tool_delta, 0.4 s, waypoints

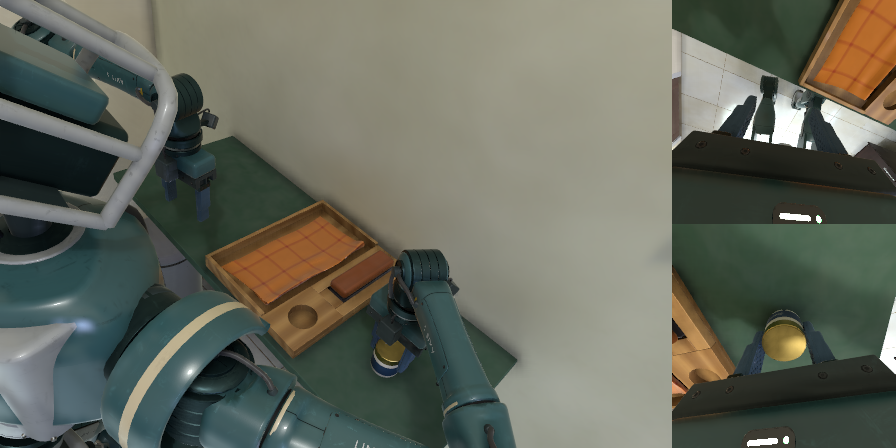R 192 663 446, 1 100 0, 70 0 -72, 51. L -194 552 650, 0 100 0, 82 0 -57, 72. Base. Camera 701, 10 65 75, 99 -15 0

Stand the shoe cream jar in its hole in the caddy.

R494486468500500499490 L500500500 B500500500
